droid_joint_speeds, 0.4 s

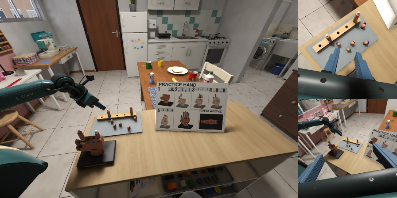R joints 55 68 1 138 -62 68 9, 298 -150 516, 42 84 -35, 90 -43 3, 110. L joints 61 86 -66 107 -91 55 -3, 473 410 199, 47 -21 -86, -39 -92 1, 34. Torso joints 438. Base. Camera 112 27 582, 77 25 -59, 31 -95 0

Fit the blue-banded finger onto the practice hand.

[0.00, 0.00, 0.01, 0.00, 0.00, 0.00, 0.00, 0.00, 0.01, -0.53, -0.22, -0.66, -0.60, -0.14, 0.75, 0.69, 0.000, 0.000, 0.000, 0.000]
